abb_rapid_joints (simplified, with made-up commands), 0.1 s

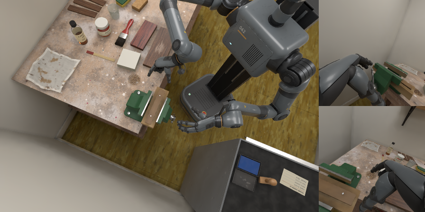R joints 76 64 -62 117 -124 102 -52, 532 -134 1047, 27 19 -94, 53 -85 -1, 63, tips 17 -8 123, 28 100 125, 6 44 75, -13 40 67. L joints -8 29 -16 135 26 -42 61, 523 107 1008, 32 -80 -51, -95 -23 -23, 96, tips 17 13 122, 29 -106 123, 6 -107 125, -18 -107 121. Torso joints 659. Camera 774 172 1853, -19 -21 -96, -84 55 4
T_ROB_R: MoveAbsJ [76.1,64.2,-61.8,116.9,-124.1,101.5,-52.3], v10, fine, tool0;
T_ROB_R: g_MoveTo 63.3;
T_ROB_R: Set_thumb [17.0,-7.9,123.4];
T_ROB_R: Set_index [28.5,100.1,125.2];
T_ROB_R: Set_middle [5.6,43.7,74.9];
T_ROB_R: Set_ring [-13.1,40.3,66.6];
T_ROB_L: MoveAbsJ [-7.9,28.6,-16.3,135.4,25.8,-41.7,61.3], v10, fine, tool0;
T_ROB_L: g_MoveTo 96.0;
T_ROB_L: Set_thumb [16.9,12.7,121.9];
T_ROB_L: Set_index [29.1,-106.0,123.5];
T_ROB_L: Set_middle [5.6,-106.9,124.6];
T_ROB_L: Set_ring [-18.0,-107.0,121.0];
Set_torso [659.1];

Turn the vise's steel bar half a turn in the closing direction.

T_ROB_R: MoveAbsJ [76.3,65.1,-61.5,116.9,-123.5,101.4,-53.1], v80, fine, tool0;
T_ROB_R: g_MoveTo 63.5;
T_ROB_R: Set_thumb [17.0,-8.6,123.2];
T_ROB_R: Set_index [28.2,100.2,125.1];
T_ROB_R: Set_middle [5.6,44.4,75.6];
T_ROB_R: Set_ring [-13.2,39.8,66.1];
T_ROB_L: MoveAbsJ [-15.1,23.3,-20.1,135.2,24.3,-31.0,59.3], v300, fine, tool0;
